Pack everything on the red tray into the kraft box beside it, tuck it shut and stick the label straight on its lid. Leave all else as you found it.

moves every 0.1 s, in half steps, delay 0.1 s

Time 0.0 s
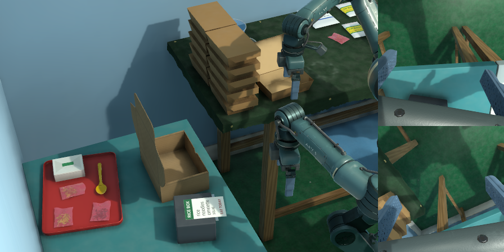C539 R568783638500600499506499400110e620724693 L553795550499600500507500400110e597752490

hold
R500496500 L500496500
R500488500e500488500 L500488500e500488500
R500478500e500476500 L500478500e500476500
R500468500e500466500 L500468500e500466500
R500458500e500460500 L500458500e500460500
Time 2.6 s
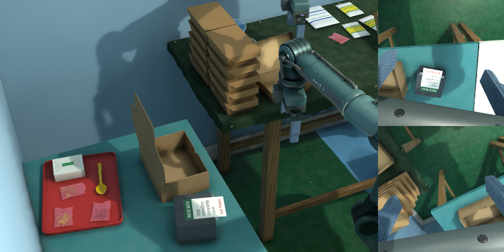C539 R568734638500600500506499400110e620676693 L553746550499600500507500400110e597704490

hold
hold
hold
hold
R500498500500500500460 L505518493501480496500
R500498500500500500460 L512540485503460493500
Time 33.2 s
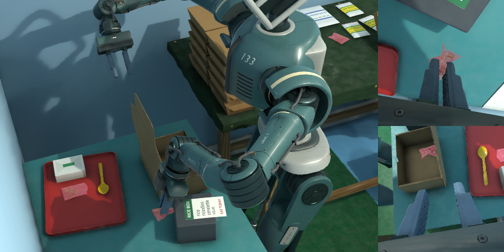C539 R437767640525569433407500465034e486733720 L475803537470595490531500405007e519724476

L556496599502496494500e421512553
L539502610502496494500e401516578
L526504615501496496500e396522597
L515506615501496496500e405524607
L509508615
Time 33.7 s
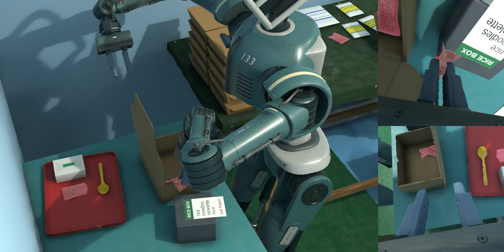C539 R437767640525569433407500465034e486733720 L483804564473596490534500406007e494729498

L503508608501498496500
L500508599501498496500
L499506575
L499504551503498499500
L500502523
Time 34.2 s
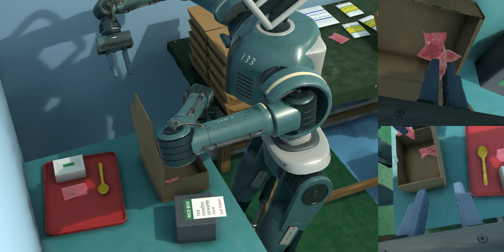C539 R437767640525569433407500464034e486733720 L483806588476597491536500407007e483735521

hold
L500500500
hold
hold
hold
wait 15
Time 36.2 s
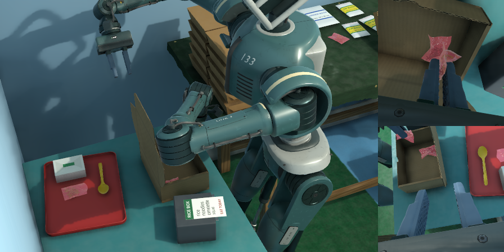C539 R437767640525569432407500465034e486733720 L483806588476597491536500407007e482736521

hold
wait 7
L499520502e499504508
L497542503
L497562503
L497572503
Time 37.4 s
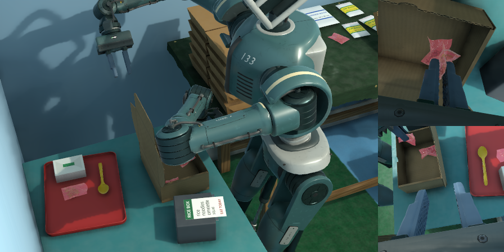C539 R437767640525569432406500465034e486733720 L483814589476597491536500407007e482740523

L497570503
L497562503e504532512
L497550501
L496536499500500500523
L498518499
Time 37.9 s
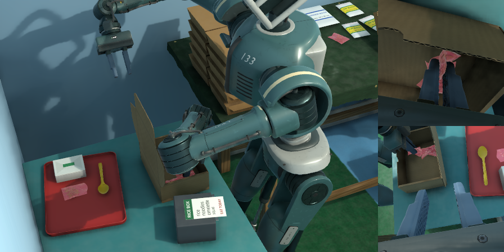C539 R437767640525569433407500465034e486733720 L481829589476597491536500407009e484748525

hold
L500500500
hold
hold
hold
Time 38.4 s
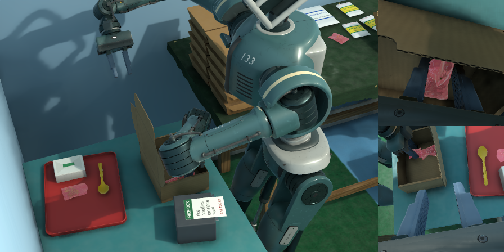C539 R437767640525569432407500465034e486733720 L481830589476597491536500407030e484749525

hold
hold
hold
R488514487505490504500 L504472501
R476532474512478509500 L506444500500498500500
R460550459516468513500 L507426494503490497500e495458479
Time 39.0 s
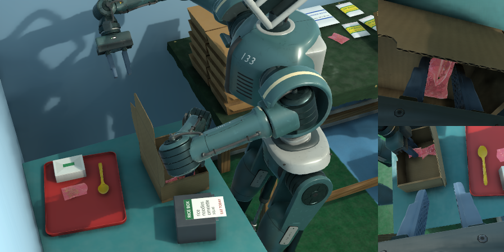C539 R435770638528573437410498457034e480734716 L482824589476597491536500407030e483746524

R450562453521458517506 L510420487510482491500e503456460
R447564449522454521500 L511426476514472486500
R448560452520452525509 L510438468518464481500
R451558455520452527500e444498412 L509444461522456476500
R450554457517452528509 L508444456525450475500
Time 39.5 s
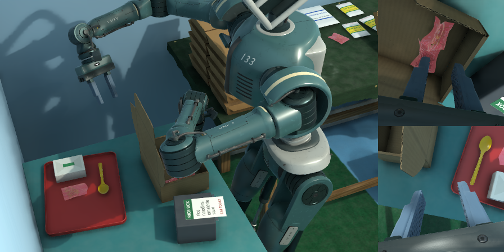C539 R421787625533588465436494423047e461737692 L485805582492600501562506421030e488738507

R449550459514454529500 L507446453526448476500
R451550462514454531510 L504446452528448477500
R452546462513452533500 L497448452531448480500
R454544463511452532512 L493450452533448483500
R454542465509452531500 L487454450532448484500e598494424
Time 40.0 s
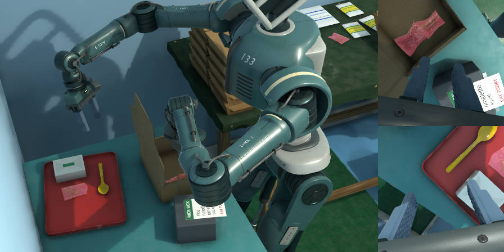C539 R410799615519597486473491404069e454738672 L486792571504597526590508457030e509737483

R454540465509452533514 L481456450533448487503e600490436
R456538464509454533500 L475458448536448490500
R460536465507454531509 L470458445536450495500
R466530472505462526500 L466460444536450497500
R476522480504472519500 L463464445535450499500
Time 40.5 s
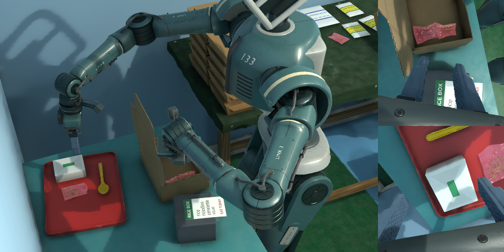C539 R397810604491600496521498402094e452741661 L478778555490581558599504511033e537735469

R487512489502486511500 L469470454530456499500
R495502496500496504500 L476478463522468500500
L486488480513482501500
hold
L500500500
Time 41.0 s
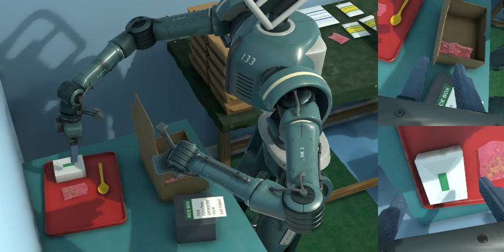C539 R396812603487599496527500404094e453742659 L473773546474569567593500536033e550734467

hold
R498504499
R491524496
R484546492
R480562490500502500500
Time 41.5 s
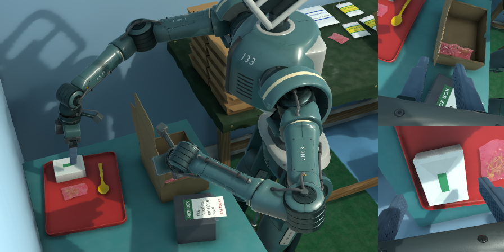C539 R394817602487599496527500404094e453744656 L473773546474569567593500536033e550734467

R482564491
R490554494
R494540498
R497522501
hold
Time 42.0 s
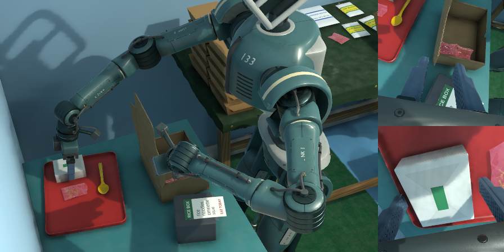C539 R391830601487599496526499403094e455752646 L473773546474569567593500536033e550734467

hold
R500500500501500503460
R500500500500500500460
R500500500500500500460
R500500500500500500460
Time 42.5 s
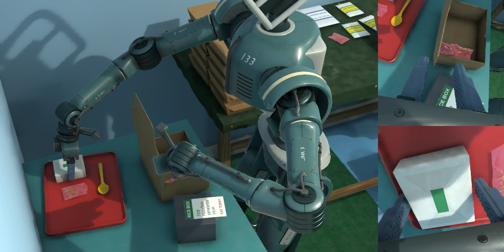C539 R391830601487599496526500403075e455752646 L473773546474569567593500536033e550734467

R500500500500500500468
hold
hold
hold
hold
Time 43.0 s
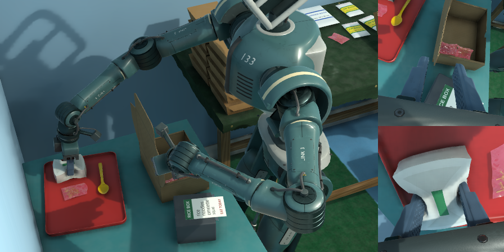C539 R391830601487599496526500403043e455752646 L473773546474569567593500536033e550734467

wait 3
R503478503500502500500
R505456508500504500500
R513446522500508500500
R524448537500514500500
R536450561500524500500
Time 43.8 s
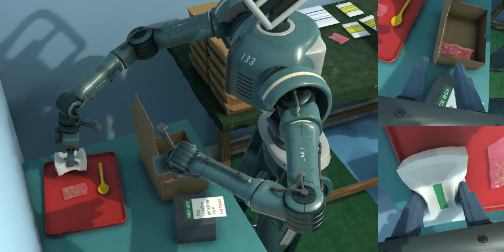C539 R395818607486599498518500402043e453745658 L473773546474569567593500536033e550734467

R548452581498532499500
R553452591498536499500
R556452593498538499500
R560452588501538498500 L500500500
R568452584501538498500
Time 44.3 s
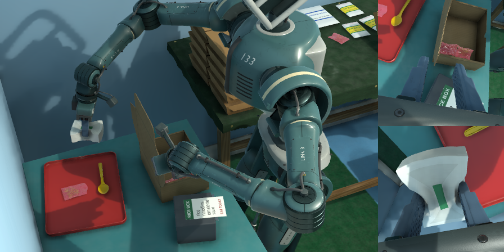C539 R408806629486599502488500401043e459737688 L473773547474569567593500536033e550734467

R577454577498538499500
R583458569498538499500
R583464552501534498500
R578470537501528498500
R560480523501520498500
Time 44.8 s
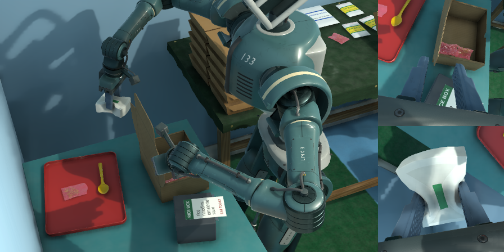C539 R431795646487599506456500410043e472732708 L473773546474569567593500536033e550734467

R542488514501514498500
R538490506499512497500
R546490503498516499500
R570492486500528500500e505496504
R590496466500538500500e489494489
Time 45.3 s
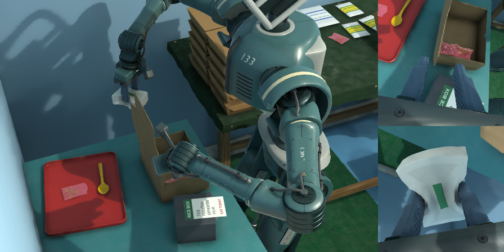C539 R443793647488599508442500419043e476731712 L473773547474569567593500536033e550734467

R590502439500544500500e463506462
R581510420501546498500e441516436
R567518406500544500500e428520408
R555524403500540500500e433528397
R543524405500536500500e443528392
